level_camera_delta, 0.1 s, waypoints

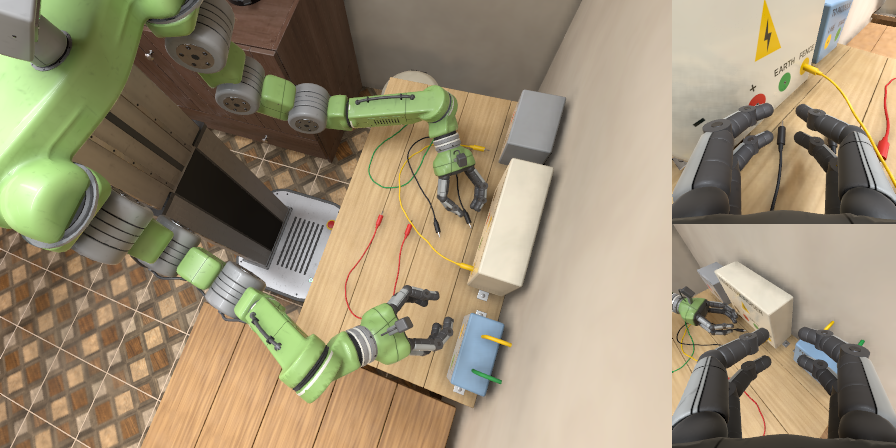R 30 735 44, 74 58 34, 42 0 -91, 31, tips 18 -24 147, 18 24 146, -18 24 146, -18 -24 146. L 132 941 303, 24 47 -85, -96 0 -28, 24, tips 18 20 146, 18 -20 146, -18 -20 146, -18 20 146. Base. Camera 1847, -19 94 28, 98 20 0

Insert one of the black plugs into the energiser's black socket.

R501501499500500499499t500499500i500500500m500500500r500500500 L504519495499503501496t500499500i500502500m500501500r500499500 B500500500
